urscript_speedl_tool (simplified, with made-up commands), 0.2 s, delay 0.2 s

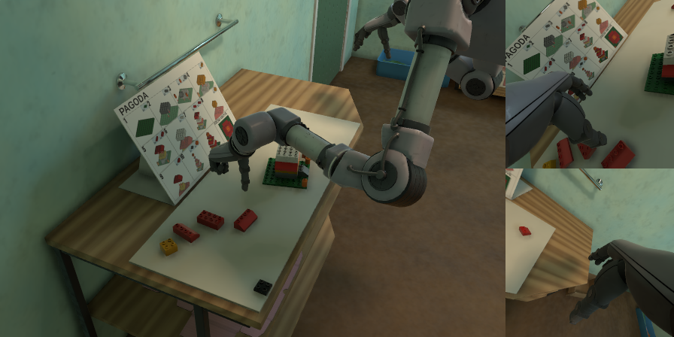R 402 590 1479, 5 100 8, -77 -1 63, 96, tips 15 -12 123, 26 105 124, 5 106 125, -16 106 122, -40 102 103. L -51 716 941, 1 100 1, 64 0 -77, 79, tips 15 0 124, 25 -94 125, 5 -94 125, -11 -40 66, -27 -38 59. Base. Camera 1583, 0 59 81, 100 0 0

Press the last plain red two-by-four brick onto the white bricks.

right: speedl(in_tool([0.000, 0.000, 0.000, 0.00, 0.00, 0.00]), a=5)
right: rq_move(0)
right: set_thumb([0.000, 0.000, 0.000])
right: set_index([0.000, 0.000, 0.000])
right: set_middle([0.000, 0.000, 0.000])
right: set_ring([0.000, 0.000, 0.000])
right: set_little([0.000, 0.000, 0.000])
left: speedl(in_tool([-0.129, -0.012, 0.089, 0.01, 0.01, -0.52]), a=5)
left: rq_move(46)
left: set_thumb([0.000, 0.000, 0.000])
left: set_index([0.000, 0.000, 0.000])
left: set_middle([0.000, 0.000, 0.000])
left: set_ring([0.000, 0.000, 0.000])
left: set_little([0.000, 0.000, 0.000])
set_base([0.000, 0.000, 0.00])
